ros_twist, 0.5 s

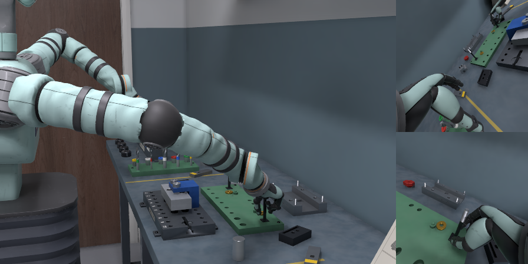R 642 -145 46, 0 46 -89, 100 0 0, 10, tips 13 24 104, 13 56 106, 5 37 62. L 426 323 155, 0 -1 -100, -97 25 -1, 79, tips 13 6 104, 20 -85 105, 6 -86 105. Base. Camera 157 -1240 500, 26 94 -20, 96 -27 -1

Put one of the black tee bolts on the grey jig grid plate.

right_twist: {linear: {x: -0.001, y: 0.001, z: -0.002}, angular: {x: 0.00, y: 0.00, z: 0.00}}
right_gripper: {position: 0.003}
right_thumb: {thumb_x: 0.000, thumb_y: 0.008, thumb_z: 0.002}
right_index: {index_x: 0.000, index_y: -0.012, index_z: 0.000}
right_middle: {middle_x: 0.000, middle_y: 0.000, middle_z: 0.000}
left_twist: {linear: {x: 0.000, y: 0.000, z: 0.000}, angular: {x: 0.00, y: 0.00, z: 0.00}}
left_gripper: {position: 0.080}
left_thumb: {thumb_x: 0.000, thumb_y: 0.000, thumb_z: 0.000}
left_index: {index_x: 0.000, index_y: 0.000, index_z: 0.000}
left_middle: {middle_x: 0.000, middle_y: 0.000, middle_z: 0.000}
cmd_vel: {linear: {x: 0.000, y: 0.000}, angular: {z: 0.000}}
